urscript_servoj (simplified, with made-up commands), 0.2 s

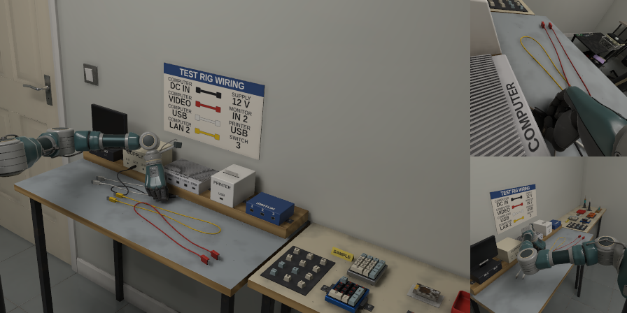R joints 74 39 97 85 77 79 -82, 43 -695 1, 2 -34 -94, -82 54 -21, 0, tips 18 38 106, 19 55 108, 6 43 73, -10 40 66, -21 39 59. Torso joints 590. Base. Camera -1449 115 903, 74 -55 -39, -58 -81 5
servoj([1.2852, 0.6886, 1.6968, 1.4805, 1.3499, 1.3741, -1.4391])
rq_move(255)
set_thumb([0.018, 0.038, 0.106])
set_index([0.019, 0.055, 0.108])
set_middle([0.006, 0.043, 0.073])
set_ring([-0.010, 0.040, 0.066])
set_little([-0.021, 0.039, 0.059])
set_torso([0.590])
set_base([0.000, 0.000, 0.0000])

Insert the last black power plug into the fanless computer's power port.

servoj([1.3209, 0.6722, 1.6317, 1.5507, 1.3422, 1.4054, -1.5001])
set_thumb([0.023, 0.065, 0.083])
set_index([0.025, 0.031, 0.085])
set_middle([0.006, 0.043, 0.071])
set_ring([-0.010, 0.040, 0.063])
set_little([-0.020, 0.039, 0.056])
set_torso([0.589])
set_base([0.000, 0.000, 0.0003])
